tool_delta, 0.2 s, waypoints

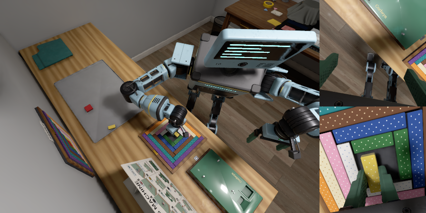R 111 904 396, 1 100 0, -73 1 -68, 21. L 451 652 236, 0 100 0, -97 0 26, 110. Base. Camera 948, 2 85 53, 100 -3 0

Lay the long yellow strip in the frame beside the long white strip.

R500500504500500500492 L500500500 B500500500
